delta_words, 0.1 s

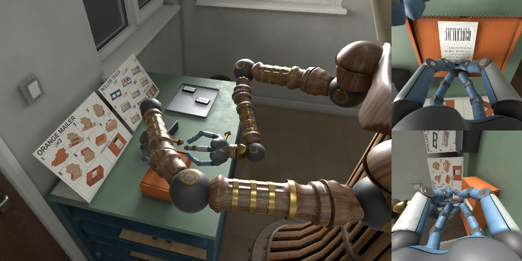R -38 837 814, -93 20 31, -9 69 -72, 33, tips 0 -27 178, 26 0 179, 0 26 179, -26 0 179. L -177 875 777, 0 100 0, 44 0 -90, 21, tips 0 21 177, 19 0 177, 0 -20 177, -21 0 177. Base. Camera 1783, -1 67 74, 100 2 0

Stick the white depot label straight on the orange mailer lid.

R left 1 up 1 away 50 tipnear 1 tipright 2 open 12t500494500i507500500m500506500r494500500 L down 2 tipaway 0 open 5t500503502i503500501m500497501r498501501 B500500500
